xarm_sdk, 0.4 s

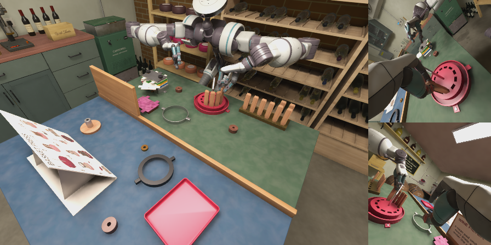R 654 107 194, 38 60 -70, 39 59 71, 24, tips 21 27 153, 22 89 154, 8 54 93. L 637 422 135, 29 -7 -95, -13 98 -11, 0, tips 21 -46 153, 24 -72 154, 9 -55 79. Base. Camera 1450 778 660, -58 -45 -67, -62 79 1
right.set_servo_cartesian([654.0, 107.3, 194.3, 134.8, -0.3, 146.9])
right.set_gripper_position(171)
right.move_thumb(21.2, 27.1, 153.5)
right.move_index(22.1, 88.5, 154.3)
right.move_middle(8.4, 54.3, 93.0)
left.set_servo_cartesian([637.2, 422.5, 134.7, -173.4, 16.1, -170.4])
left.set_gripper_position(0)
left.move_thumb(21.3, -46.4, 152.6)
left.move_index(24.5, -71.8, 154.3)
left.move_middle(8.8, -55.3, 78.6)
base.move(0.0, 0.0, 0.0)

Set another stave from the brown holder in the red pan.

right.set_gripper_position(167)
right.move_thumb(21.5, 26.9, 153.2)
right.move_index(22.1, 88.8, 154.5)
right.move_middle(8.4, 54.3, 93.3)
left.set_servo_cartesian([637.2, 422.5, 129.5, -173.4, 16.1, -170.4])
left.move_thumb(26.7, -78.4, 138.5)
left.move_index(30.1, -39.7, 139.4)
left.move_middle(8.8, -56.3, 78.6)
base.move(0.0, 0.1, 0.0)
